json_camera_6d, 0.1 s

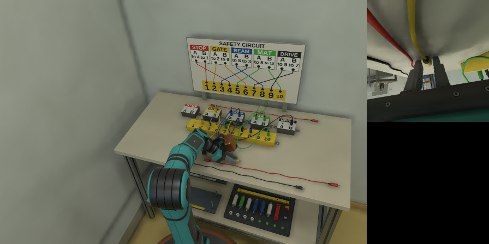R 258 190 1460, 83 49 26, 17 -67 73, 21. Base. Camera 1150, -14 -74 -66
{"arm": {"position": [0.258, 0.190, 1.460], "rotation": [-0.524, 0.563, 0.639, 0.167, -0.667, 0.726], "gripper": 0.021}, "base": [0.000, 0.000, 0.000]}

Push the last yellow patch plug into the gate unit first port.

{"arm": {"position": [0.258, 0.190, 1.460], "rotation": [-0.524, 0.563, 0.639, 0.167, -0.668, 0.725], "gripper": 0.000}, "base": [0.000, 0.000, 0.000]}
